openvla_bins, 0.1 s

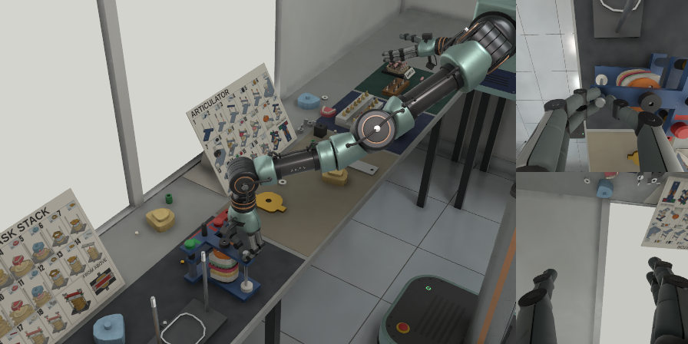R 471 -430 2079, -81 -11 57, -51 60 -61, 126, tips 0 -75 146, 12 74 147, -12 74 147. L -33 202 1530, 1 82 57, -77 -35 52, 5, tips 0 12 145, 12 -10 146, -12 -10 146. Base. Camera 2019, 0 -81 -59

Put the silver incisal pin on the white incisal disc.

128 128 128 128 128 128 255 128 128 128 128 128 128 128 128 128 128 127 127 128 128 128 0 128 128 128 128 128 128 128 128 128 128 128 128
